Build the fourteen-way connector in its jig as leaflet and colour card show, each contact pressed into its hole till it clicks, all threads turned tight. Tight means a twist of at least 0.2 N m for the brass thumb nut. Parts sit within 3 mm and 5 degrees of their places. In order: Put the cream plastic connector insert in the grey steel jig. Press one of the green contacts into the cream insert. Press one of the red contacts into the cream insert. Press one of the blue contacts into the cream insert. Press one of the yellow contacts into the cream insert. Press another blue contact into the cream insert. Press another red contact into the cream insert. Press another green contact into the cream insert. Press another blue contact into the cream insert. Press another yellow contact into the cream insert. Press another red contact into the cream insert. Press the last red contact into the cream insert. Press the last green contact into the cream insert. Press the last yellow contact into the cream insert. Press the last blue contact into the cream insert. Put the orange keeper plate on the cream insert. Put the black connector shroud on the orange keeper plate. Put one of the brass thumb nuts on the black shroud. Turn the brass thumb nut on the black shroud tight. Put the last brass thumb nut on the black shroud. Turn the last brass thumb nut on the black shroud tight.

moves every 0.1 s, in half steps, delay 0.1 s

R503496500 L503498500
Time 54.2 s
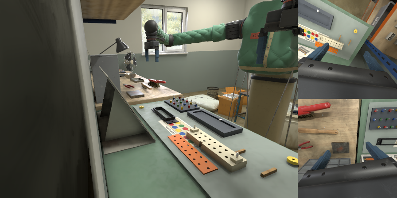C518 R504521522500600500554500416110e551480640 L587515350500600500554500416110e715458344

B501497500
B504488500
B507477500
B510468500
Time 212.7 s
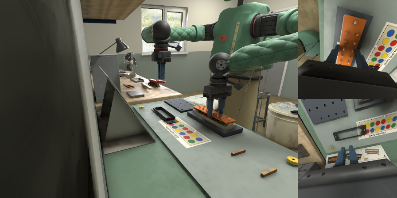C518 R514537438500600500535500406013e505473565 L570573405500600500406500465049e689483376

hold
hold
L502498501
L500498497
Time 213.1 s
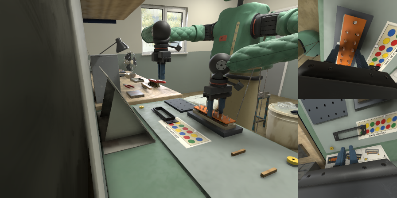C518 R514537438500600500535500406013e505473565 L570573405500600500406500465049e689483376

L498498496
hold
L500498503
L502498504
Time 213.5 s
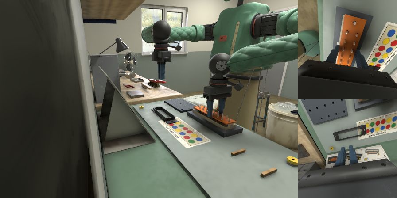C518 R514537438500600500535500406013e505473565 L570573405500600500406500465049e689483376

hold
L502498504
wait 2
R502502501500512500540 L502498504500500500515
R503510500500524500540 L502496504
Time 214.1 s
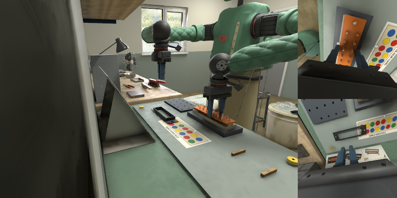C518 R514537438500600500534500406013e506474565 L570573405500600500406500465049e689483376

R504520498500538500540 L500480503
R504528495500552500534 L500458500
R505530494499558502500 L497436493
R506530495499560502500 L494428478
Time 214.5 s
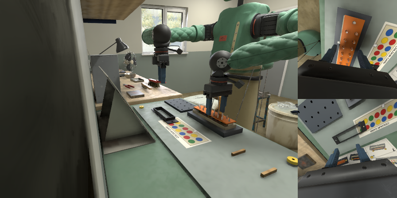C518 R514543437500600500502500400067e506477563 L570568405500600500406500465064e690481376

R506532495500560500500 L489446447
R505532494500560500500 L480472419e480490500
R503532492500560500500 L476490406
R503534492498562499500 L476492404
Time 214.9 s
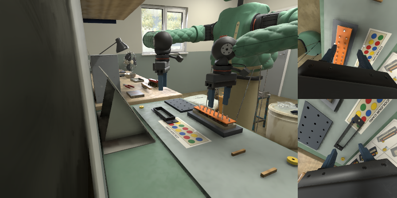C518 R515550435500600501457501410068e508482561 L566558391500600501406500466064e690478376

R505532494497560500500 L476494406
R505530494499562502500 L476492404
R506530495500560500500 L477490405
R505530496500556500500 L478490408
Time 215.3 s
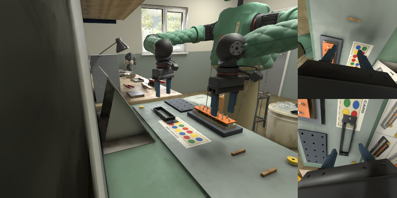C518 R516558432500600500421500439068e509487559 L561558369500600501406500465064e686478376

R502534497499546502500 L477492409e444504506
R502536497499530502500 L478494420
R502538501500514500500 L484492439
R502534504 L490494459
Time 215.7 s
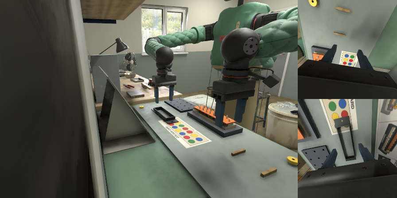C518 R516567431500600500406500465068e511492557 L556557349500600501406500465064e679478377

R503518502 L496494482
L500494497
hold
hold
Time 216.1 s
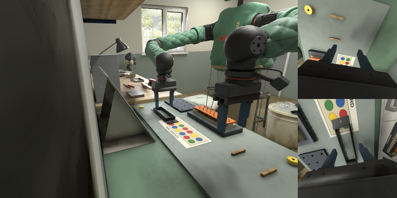C518 R516571431500600500406500466068e511494557 L555557345500600501406500466064e678478377

hold
hold
R500514503500498500500
R502530504
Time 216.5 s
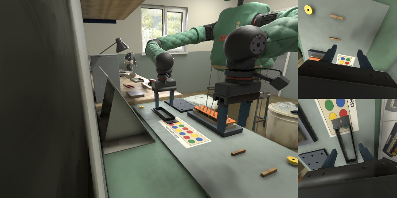C518 R516572431500600500406500465068e512494557 L555557345500600500406500465064e677478377

R502540504
R500540503
R500534503
R500524503
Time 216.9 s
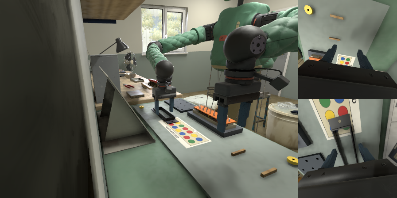C518 R517581431500600500406500465068e513499556 L555557345500600500406500465064e677478377

R500510503
hold
R502496504500500500460
R502498504500500500460
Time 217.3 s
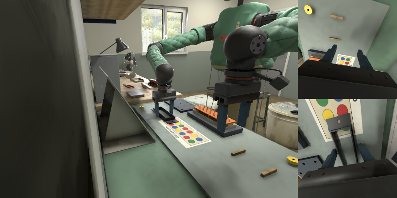C518 R517583431500600500406500465068e514500556 L555557345500600500406500465064e677478377

R500498503500500500460
R500496503500500500460
R500496503499500502490
R500496503499500502490
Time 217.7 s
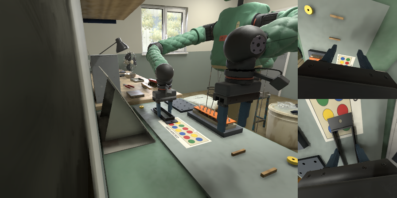C518 R517583431500600500406500465049e514500556 L555557345500600500406500465064e677478377

R500496503498500499490
hold
hold
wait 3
R500482503
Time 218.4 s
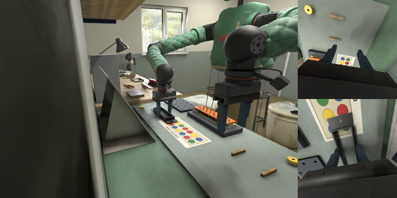C518 R517583431500600500406500465049e513500556 L555557345500600500406500465064e677478377

R500464503
R500440503
R506424502
R519414494
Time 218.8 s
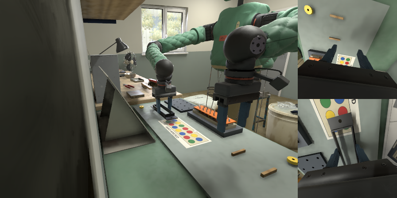C518 R517574431500600500406500465049e511494557 L555557345500600500406500465064e678478377

R535420486
R562446473
R583480464
R594496459
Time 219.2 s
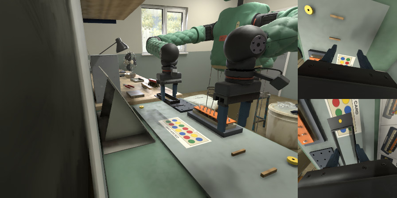C518 R527561426500600500406500465049e514489551 L555557345500600500406500465064e678478377

R594496459
R591496459
R592496461
R592496461
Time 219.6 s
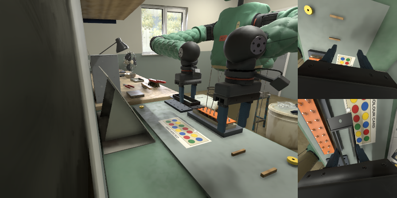C518 R547561416500600500406500465049e521490539 L555557345500600500406500465064e677478377

R590496461
R582502465
R564508472
R542518483
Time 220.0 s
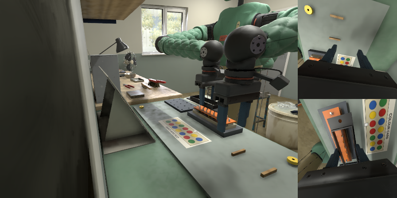C518 R566562408500600500406500465049e529492528 L555557345500600500406500465064e677478377

R519524494
R506516502
R502502504
hold
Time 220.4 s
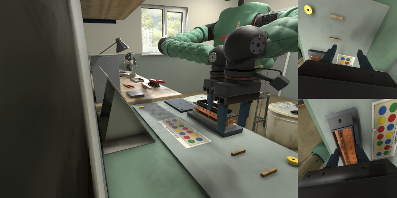C518 R570566406500600500406500465049e531494527 L555557345500600500406500465064e677478377

hold
hold
R502500501
R500502500502500501500
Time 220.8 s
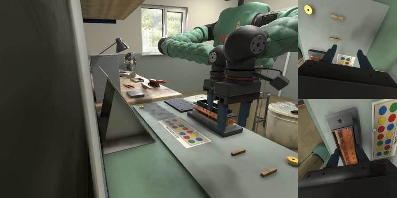C518 R570566406500600500406500465049e531494526 L555557345500600500406500465064e677478377

R499506502
R500506503
R502506504
R500504503
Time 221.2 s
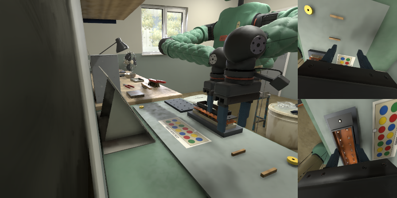C518 R570568405500600501406500465049e532494526 L555557345500600500406500465064e677478377

R500504503
R500506503
R500506503
R500506503
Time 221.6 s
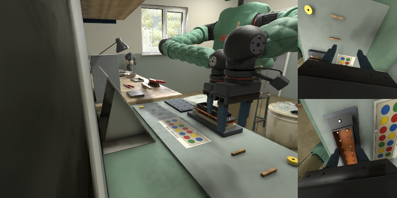C518 R570570405500600501406500465049e532496526 L555557345500600500406500465064e677478377

R500504503
hold
hold
R500496503
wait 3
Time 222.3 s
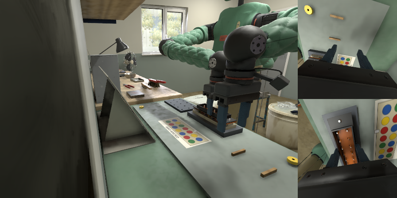C518 R570571405500600501407500464049e533496526 L555557345500600500406500465064e677478377

R502496504500500500515 L519498501500498500480
R502494504 L538500498500494500500
R502480504 L564504494500490500500
R499462504 L582506492500488500500
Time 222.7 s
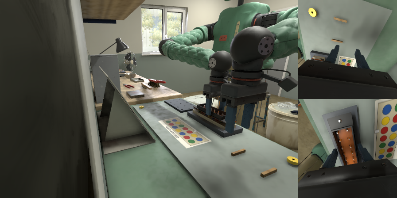C518 R570570405500600501407500464064e532495526 L563558344500600500408500462044e685478376

R488446513 L593508491500486500500
R472440529 L596508490500484500500
R451456551 L599510490498484499500
R435478566 L596510490500484497500
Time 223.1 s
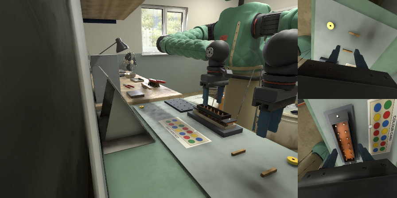C518 R565560409500600500407500464064e528491529 L581560342499600500412500453044e699478376

R429492572 L585514492501484498500
R427494571 L573520494500486500500e541504505
R427494571 L552534496500492500500e518508503
R433492570 L526544499e488516499
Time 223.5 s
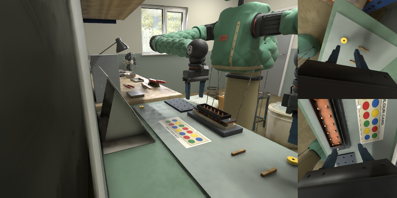C518 R547558427500600500407500464064e515488549 L599566340500600500418500443044e717478377

R434494568 L510544500
R436492562 L503532502
R453492548 L502516504
R471494533
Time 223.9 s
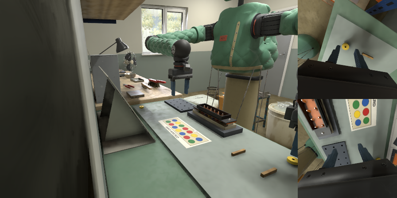C518 R534557439500600500407500464064e508487563 L601574339500600500418500443044e717480377

R487494518
hold
hold
hold
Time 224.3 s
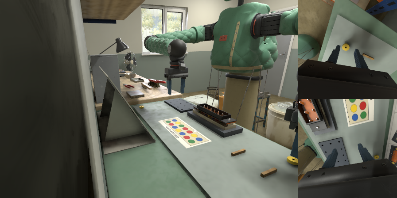C518 R533557441500600501407500464064e507487565 L601574339500600500418500443044e717480377

hold
hold
hold
hold
hold
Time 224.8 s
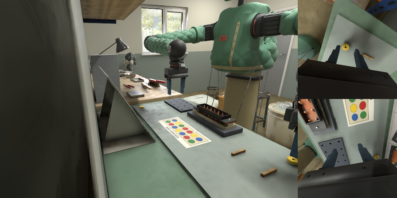C518 R533557441500600501407500465064e507487565 L601574339500600500418500443044e717480377

R500498503 L502494501
hold
hold
hold
L504508508
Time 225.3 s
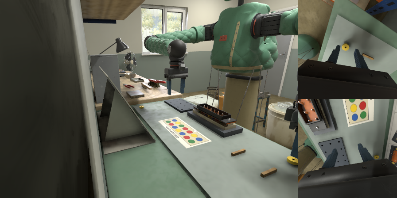C518 R532557441500600501407500464064e507487565 L601574339500600500418500443044e717480377

L506520509500498500500
L507528507
L504530505
L502526504
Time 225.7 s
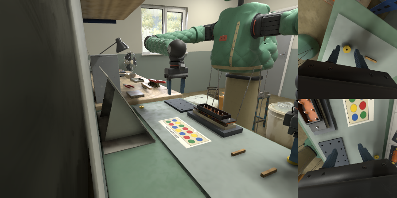C518 R532557441500600501407500464064e507487565 L602579340500600500418500442044e717481377

L500518503
hold
hold
L500496503500500500460
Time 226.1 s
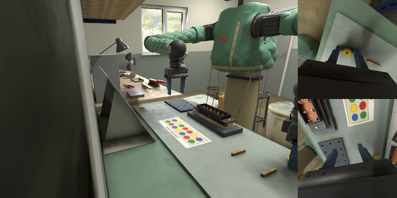C518 R532557441500600501407500464064e507487565 L602583340500600500418500442044e716483377

L500496503500500500460
L500496503500500500460
L500496503500500500460
L502496504500500500474
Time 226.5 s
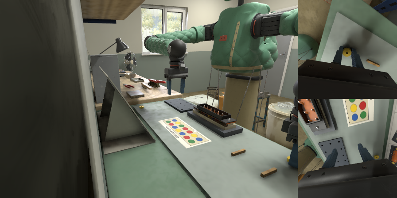C518 R532557441500600501407500464064e507487565 L602583340500600500418500442026e715483377

hold
hold
L500496503
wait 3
L500480503
L500460503
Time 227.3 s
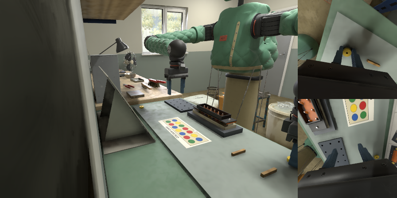C518 R532557441500600501407500464064e507487565 L602582340500600501418500442026e716483377

L502436501
L499416504
L492410521e492476497
L482414539
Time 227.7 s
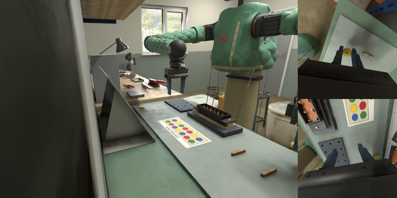C518 R533557441500600501407500465064e507487565 L601567342500600500418500442026e719478378

L468440565
L455470586
L452486594
L453486597
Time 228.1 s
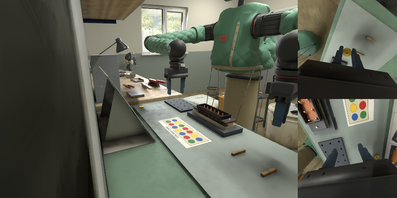C518 R532557441500600501407500465064e507487565 L592558358500600500418500442026e715476377

L453486597e447502494
L453486597e437500494
L455486593
L460492582
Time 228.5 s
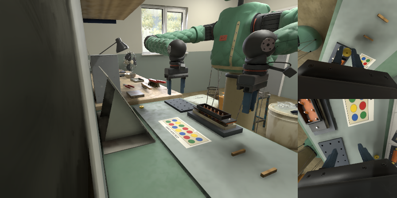C518 R533557441500600501407500464064e507487565 L582556378500600500418500442026e706476376

L472506556
L484516533
L495512514
hold
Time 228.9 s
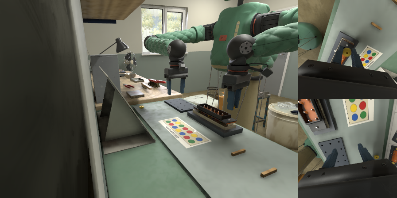C518 R532557441500600501407500464064e507487564 L577559386500600500418501442026e701478376

hold
hold
hold
hold
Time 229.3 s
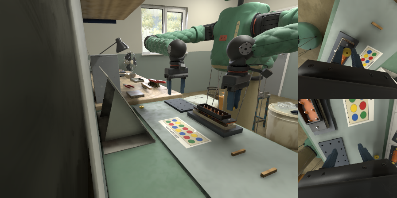C518 R532557441500600501407500464064e507487565 L577559387500600500418500442026e701478376

hold
hold
L502512504
L502526504
L500534503
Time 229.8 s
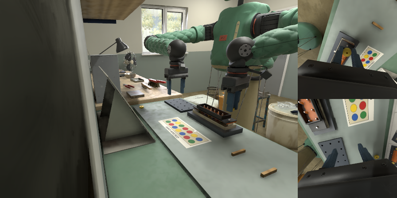C518 R533557441500600501407500465064e507487565 L577562387500600501418501442026e701479376

L502534501
L502524501
L500512503
L502508504
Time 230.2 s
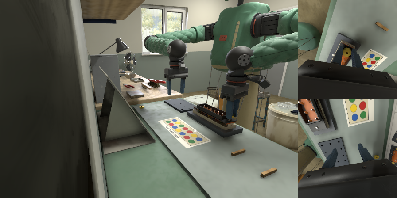C518 R532557441500600501407500464064e507487565 L577568386500600501418500442026e700481376

L502506504
hold
L500498503
hold
hold
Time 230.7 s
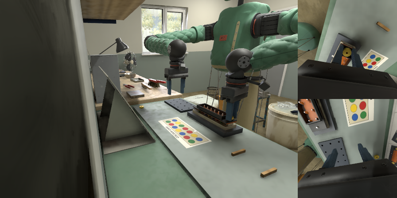C518 R533557441500600501407500464064e507487565 L578569386500600500418500442026e700482376

L500498503500516500500e483502500
L499498502500532500500
L499498502500538500500
L499498502500536500500
